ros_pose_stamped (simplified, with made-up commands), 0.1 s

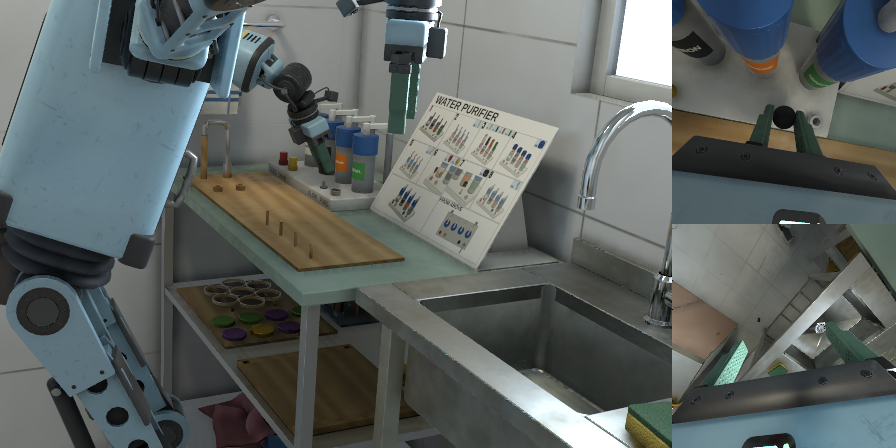R 334 -371 353, -1 0 -100, 42 91 0, 110. L 454 500 85, 42 9 -90, 21 -98 0, 29. Base. Camera -36 -1454 543, 25 93 -28, 97 -24 6
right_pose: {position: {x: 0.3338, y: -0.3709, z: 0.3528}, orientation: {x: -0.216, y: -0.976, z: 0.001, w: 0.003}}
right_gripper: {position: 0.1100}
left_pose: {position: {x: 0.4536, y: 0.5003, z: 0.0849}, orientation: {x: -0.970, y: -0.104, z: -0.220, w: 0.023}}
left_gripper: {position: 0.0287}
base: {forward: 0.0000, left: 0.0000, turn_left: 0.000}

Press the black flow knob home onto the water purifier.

right_pose: {position: {x: 0.3337, y: -0.3708, z: 0.3528}, orientation: {x: -0.216, y: -0.976, z: 0.001, w: 0.003}}
left_pose: {position: {x: 0.4534, y: 0.5003, z: 0.0845}, orientation: {x: -0.970, y: -0.104, z: -0.220, w: 0.023}}
left_gripper: {position: 0.0000}
base: {forward: 0.0000, left: -0.0001, turn_left: 0.000}
